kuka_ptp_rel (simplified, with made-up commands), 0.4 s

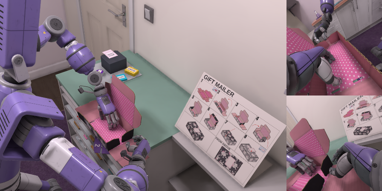R joints 78 69 -99 104 51 22 75, 441 -146 845, 1 90 -44, 99 4 12, 20, tips 15 28 122, 21 63 124, 4 64 124, -13 67 121. L joints 127 31 -140 105 -42 15 118, 421 52 817, -4 0 -100, -5 100 0, 64, tips 15 -10 124, 21 -91 126, 4 -87 124, -13 -92 121. Torso joints 423. Base. Camera -14 -875 1817, 45 63 -64, 82 -57 1

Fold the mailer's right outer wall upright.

R: PTP_REL {A1 -10.08, A2 2.44, A3 4.05, A4 0.82, A5 -0.28, A6 10.94, A7 -19.74}
R: GRIP(27.6)
R: SET_thumb({thumb_x -0.1, thumb_y -2.8, thumb_z 2.0})
R: SET_index({index_x 0.0, index_y 3.1, index_z 1.2})
R: SET_middle({middle_x 0.0, middle_y 1.3, middle_z 0.5})
L: PTP_REL {A1 0.04, A2 -0.03, A3 -0.05, A4 0.06, A5 -0.01, A6 -0.06, A7 0.04}
L: GRIP(73.1)
